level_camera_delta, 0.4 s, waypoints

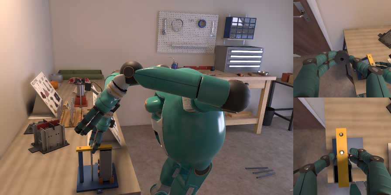R -199 486 869, -32 94 -6, -24 -2 97, 37, tips 0 -28 146, 12 27 147, -12 27 147. L -190 312 682, -65 76 -3, -5 0 100, 27, tips 0 23 145, 12 -22 146, -12 -20 146. Base. Camera 1463, 1 29 96, 100 -4 0

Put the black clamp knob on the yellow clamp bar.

R497456513500500501501t500500500i500500500m500500500 L500499500500500500485t500474490i500523491m500519494 B500500500
